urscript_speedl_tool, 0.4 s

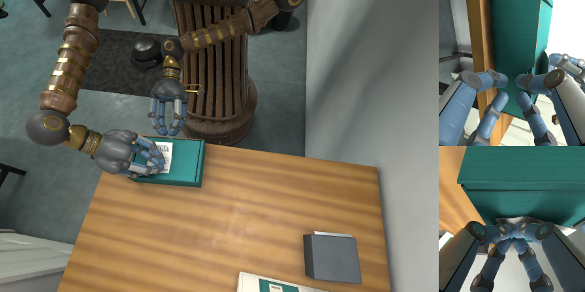R -217 635 207, 65 76 -7, 60 -45 66, 5, tips 0 -11 177, 12 0 178, 0 14 179, -14 0 179. L -207 679 346, -9 40 -91, 68 -65 -35, 23, tips 0 22 179, 22 0 179, 0 -22 179, -22 0 179. Base. Camera 1531, -3 92 39, 100 4 0

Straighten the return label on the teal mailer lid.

speedl(in_tool([0.021, 0.044, -0.019, 0.00, 0.00, 0.00]), a=5) # right
rq_move(217) # right
set_thumb([0.000, 0.000, 0.000]) # right
set_index([0.000, 0.000, 0.002]) # right
set_middle([0.000, 0.000, 0.000]) # right
set_ring([0.000, 0.000, 0.000]) # right
speedl(in_tool([-0.002, 0.000, 0.007, 0.00, 0.00, 0.00]), a=5) # left
rq_move(224) # left
set_thumb([0.000, 0.000, 0.000]) # left
set_index([0.000, 0.000, 0.000]) # left
set_middle([0.000, 0.000, 0.000]) # left
set_ring([0.000, 0.000, 0.000]) # left
set_base([0.001, 0.000, 0.002])
